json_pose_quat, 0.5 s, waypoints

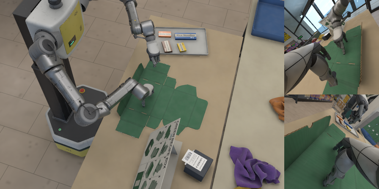R 555 -15 13, 5 0 -100, 1 100 0, 77, tips 8 -13 132, 17 114 134, 6 47 80, -10 44 71. L 525 181 103, 14 -16 -98, -61 76 -22, 29, tips 15 -19 122, 16 -83 124, 7 -47 80, -11 -43 72. Base. Camera 906 -1062 1713, -19 52 -83, 94 35 1
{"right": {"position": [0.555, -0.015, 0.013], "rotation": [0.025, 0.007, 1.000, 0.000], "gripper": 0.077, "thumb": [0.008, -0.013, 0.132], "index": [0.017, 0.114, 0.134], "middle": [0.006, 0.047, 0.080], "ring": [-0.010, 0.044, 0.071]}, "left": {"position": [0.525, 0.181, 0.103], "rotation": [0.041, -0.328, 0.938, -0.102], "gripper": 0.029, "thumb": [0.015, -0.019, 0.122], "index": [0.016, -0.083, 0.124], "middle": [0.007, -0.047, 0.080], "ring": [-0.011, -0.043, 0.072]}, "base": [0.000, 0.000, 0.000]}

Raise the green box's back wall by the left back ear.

{"right": {"position": [0.553, -0.017, -0.006], "rotation": [0.018, 0.003, 1.000, -0.008], "gripper": 0.062, "thumb": [0.010, -0.006, 0.133], "index": [0.020, 0.111, 0.135]}, "left": {"position": [0.559, 0.269, 0.044], "rotation": [0.031, -0.268, 0.956, -0.117], "middle": [0.006, -0.047, 0.080], "ring": [-0.011, -0.043, 0.071]}}
